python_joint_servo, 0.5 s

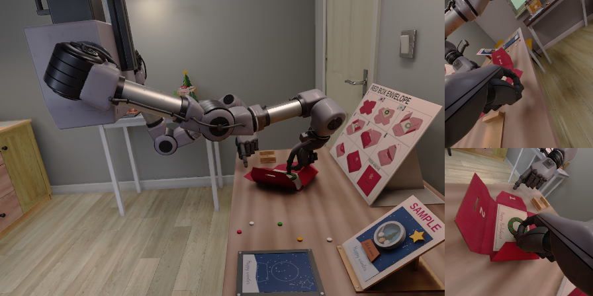R joints 55 -15 40 21 -101 -94, 596 -49 32, 1 -13 -99, -35 93 -12, 0, tips 33 78 95, 26 110 121, 5 40 64, -11 38 59, -27 36 55. L joints 10 8 110 56 -105 -65, 439 171 16, 5 -15 -99, -6 99 -15, 0, tips 33 -78 94, 26 -110 121, 5 -40 64, -11 -37 59, -27 -36 55. Torso joints 490. Base. Camera 315 -911 456, 3 94 -33, 99 -7 -10
right.servo_j([0.960, -0.267, 0.696, 0.371, -1.769, -1.635])
right.gripper.move(0.000)
right.move_thumb(0.033, 0.078, 0.095)
right.move_index(0.026, 0.110, 0.121)
right.move_middle(0.005, 0.040, 0.064)
right.move_ring(-0.011, 0.038, 0.059)
right.move_little(-0.027, 0.036, 0.055)
left.servo_j([0.181, 0.147, 1.920, 0.985, -1.825, -1.133])
left.gripper.move(0.000)
left.move_thumb(0.033, -0.078, 0.094)
left.move_index(0.026, -0.110, 0.121)
left.move_middle(0.005, -0.040, 0.064)
left.move_ring(-0.011, -0.037, 0.059)
left.move_little(-0.027, -0.036, 0.055)
torso.move(0.490)
base.move(0.000, 0.000, 0.000)

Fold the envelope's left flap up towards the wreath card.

right.servo_j([0.920, -0.284, 0.744, 0.352, -1.774, -1.625])
right.move_index(0.027, 0.110, 0.121)
left.servo_j([0.180, 0.149, 1.920, 0.985, -1.823, -1.134])
left.move_index(0.027, -0.110, 0.121)
left.move_little(-0.027, -0.037, 0.055)
